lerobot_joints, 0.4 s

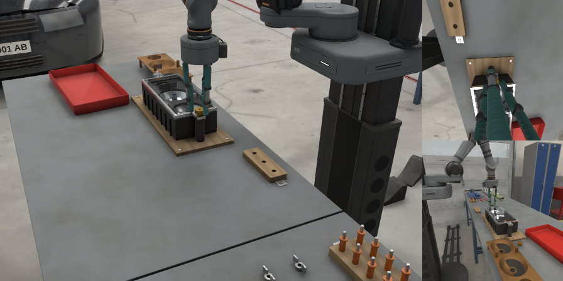R joints 31 -43 28 132 -5 23 -125, 469 -24 119, 1 0 -100, 76 65 1, 37. Torso joints 867. Base. Camera 946 1074 667, -37 -80 -48, -91 42 0
{"j1.pos": 31.5, "j2.pos": -43.3, "j3.pos": 28.1, "j4.pos": 131.8, "j5.pos": -5.4, "j6.pos": 22.8, "j7.pos": -124.9, "grip.pos": 29, "t1.pos": 866.9, "forward.pos": 0.0, "left.pos": 0.0, "turn_left.pos": 0.0}

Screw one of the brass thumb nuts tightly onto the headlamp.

{"j1.pos": 32.0, "j2.pos": -44.2, "j3.pos": 28.7, "j4.pos": 131.7, "j5.pos": -5.2, "j6.pos": 22.1, "j7.pos": -130.3, "grip.pos": 13, "t1.pos": 866.9, "forward.pos": 0.0, "left.pos": -0.1, "turn_left.pos": 0.0}
